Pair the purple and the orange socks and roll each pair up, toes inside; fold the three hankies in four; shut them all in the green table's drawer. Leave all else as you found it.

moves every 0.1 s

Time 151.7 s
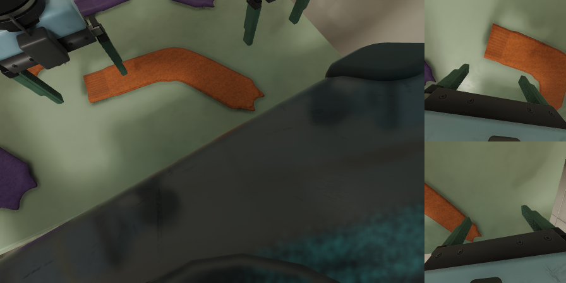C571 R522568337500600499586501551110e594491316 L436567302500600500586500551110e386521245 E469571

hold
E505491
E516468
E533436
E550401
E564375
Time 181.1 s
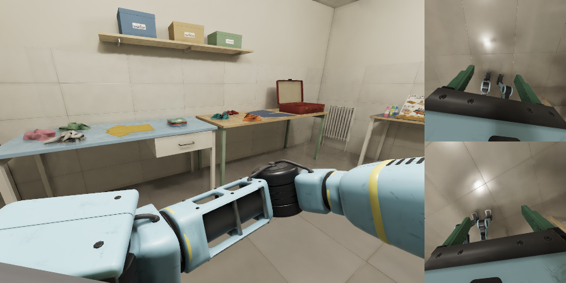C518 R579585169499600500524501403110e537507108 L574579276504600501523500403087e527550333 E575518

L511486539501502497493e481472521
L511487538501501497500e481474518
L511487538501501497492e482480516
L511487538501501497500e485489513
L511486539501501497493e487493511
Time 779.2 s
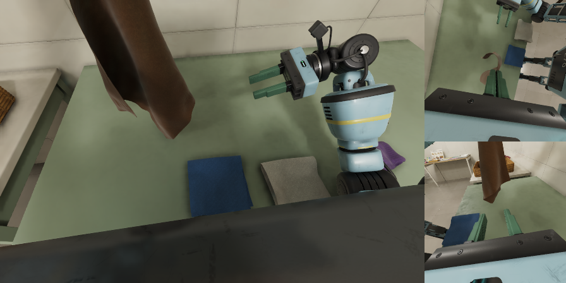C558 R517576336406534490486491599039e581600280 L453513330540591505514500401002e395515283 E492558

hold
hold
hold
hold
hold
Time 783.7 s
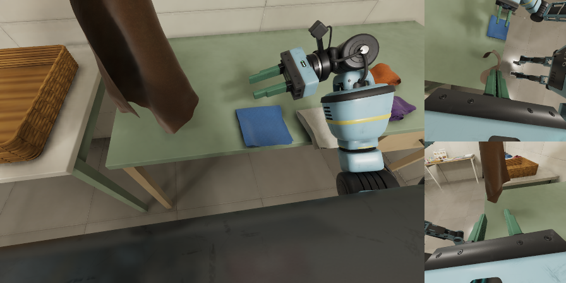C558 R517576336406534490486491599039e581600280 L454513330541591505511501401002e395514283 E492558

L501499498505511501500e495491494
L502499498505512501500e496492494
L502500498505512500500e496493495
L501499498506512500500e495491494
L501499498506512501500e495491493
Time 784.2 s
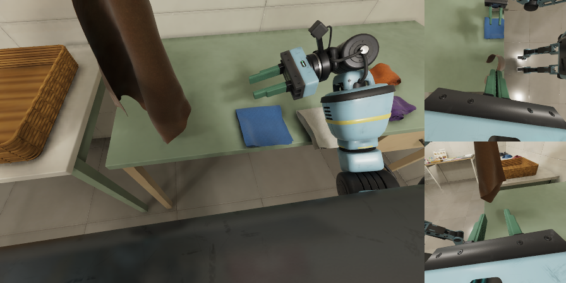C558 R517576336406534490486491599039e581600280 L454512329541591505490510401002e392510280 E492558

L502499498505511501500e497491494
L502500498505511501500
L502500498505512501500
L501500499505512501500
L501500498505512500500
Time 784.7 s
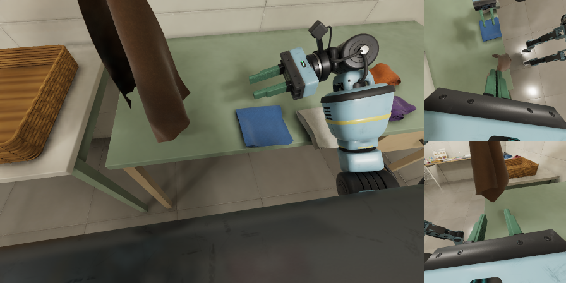C558 R517576336406534490486491599039e581600280 L455512328540591505468519407002e392508279 E492558

L502500498505512500500
L502499498505511501500
L502499498505511501500
L502499498506512501500
L501500498506512501500
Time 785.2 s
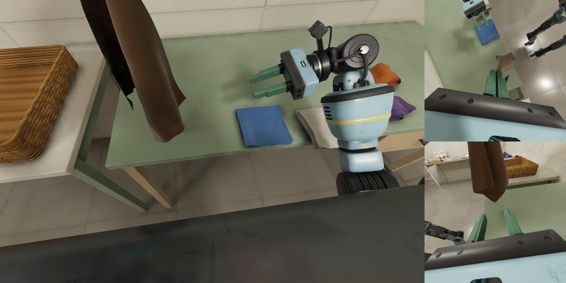C558 R517576336406534490486491599039e581600280 L456512327540591506449527418002e392509280 E492558

L501500498505511501500
L502500498505511500500e499498499
L502500498505512500500e497495496
L501499498505512501500e498494496
L501499498505511501500
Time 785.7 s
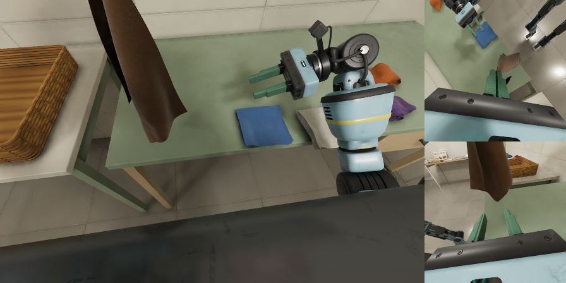C558 R517576336406534490486491599039e581600280 L457512325540591505433534434002e392508279 E492558

hold
L501500500501502500500
L500500500
L500500500
hold
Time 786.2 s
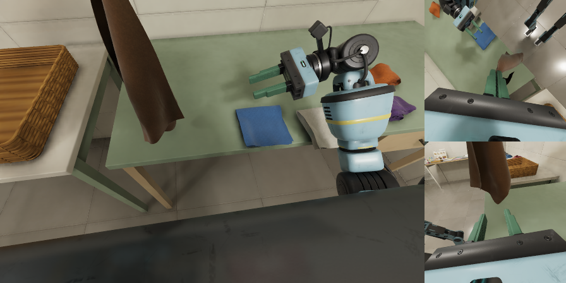C558 R517576336406534490486491599039e581600280 L457512325540591506429535439002e392508279 E492558

hold
hold
hold
hold
hold
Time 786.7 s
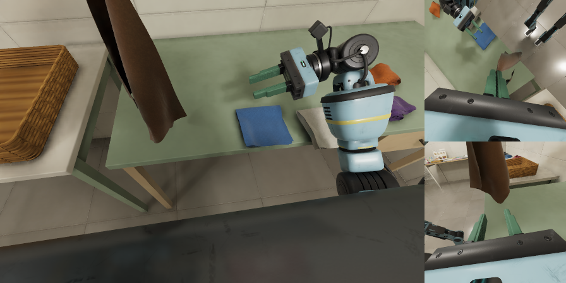C558 R517576336406534490486491599039e581600280 L457512325540591506429535439002e392508279 E492558

hold
hold
hold
hold
hold
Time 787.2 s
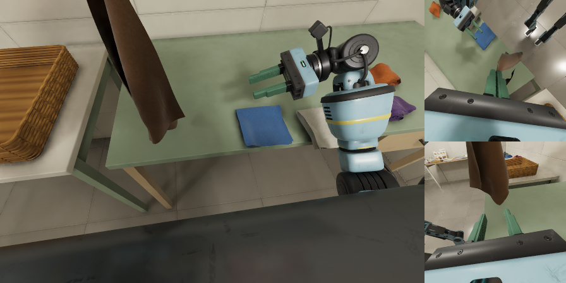C558 R517576336406534490486491599039e581600280 L457512325540591506429535439002e392508279 E492558

hold
hold
hold
hold
hold
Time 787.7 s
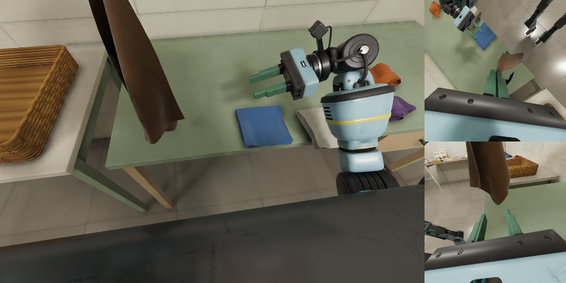C558 R517576336406534490486491599039e581600280 L457512325540591506429535439002e392508279 E492558

hold
hold
hold
hold
hold
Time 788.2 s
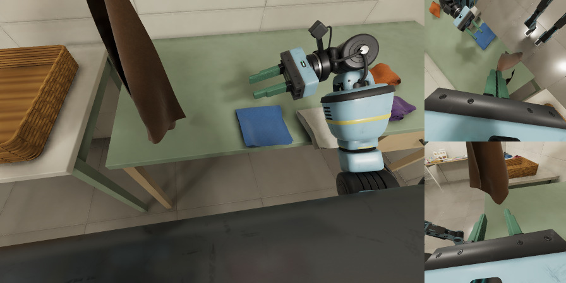C558 R517576336406534490486491599039e581600280 L457512325540591506429535439002e392508279 E492558

hold
hold
hold
hold
hold
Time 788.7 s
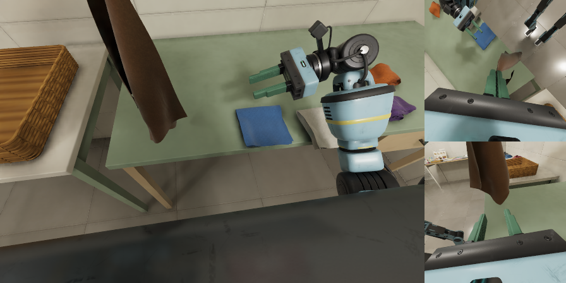C558 R517576336406534490486491599039e581600280 L457512325540591506429535439002e392508279 E492558

hold
hold
hold
hold
hold
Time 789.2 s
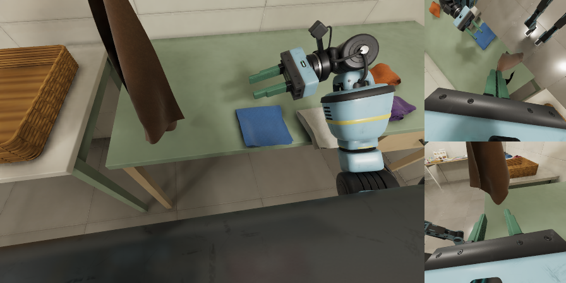C558 R517576336406534490486491599039e581600280 L457512325540591506429535439002e392508279 E492558

hold
hold
hold
hold
hold
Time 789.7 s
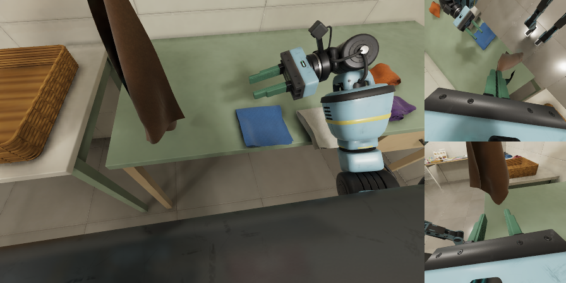C558 R517576336406534490486491599039e581600280 L457512325540591506429535439002e392508279 E492558

hold
hold
hold
hold
hold
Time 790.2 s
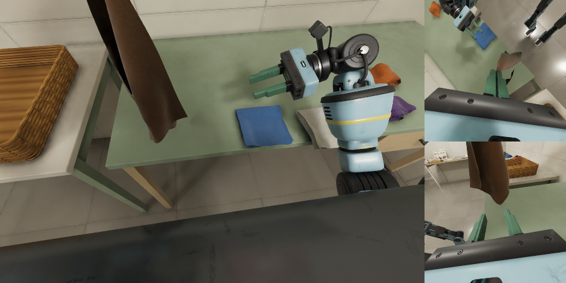C558 R517576336406534490486491599039e581600280 L457512325540591506429535439002e392508279 E492558

R491500496499499501500
R483500492498499502500
R479501490498499503500
R478501490498499503500
R479501490498498503500
